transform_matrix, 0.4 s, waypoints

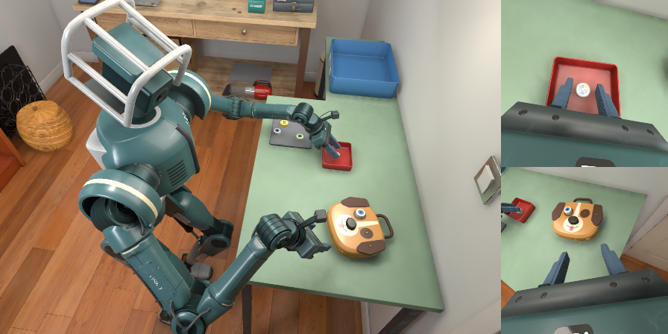R 525 -114 993, 53 47 -70, 66 -75 -1, 60. L 575 359 858, 70 -4 -71, -4 -100 1, 42. Base. Camera 444 -597 1780, -14 65 -75, 98 21 0
right matrix: 0.530 0.658 0.534 0.525 0.459 -0.753 0.472 -0.114 0.713 -0.005 -0.701 0.993; gripper: 0.060
left matrix: 0.713 -0.044 0.699 0.575 -0.027 -0.999 -0.036 0.359 0.700 0.007 -0.714 0.858; gripper: 0.042
base: 0.000 0.000 0.000

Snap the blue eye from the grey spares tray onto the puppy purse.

left matrix: 0.730 -0.052 0.682 0.507 -0.032 -0.999 -0.041 0.380 0.683 0.009 -0.730 0.888
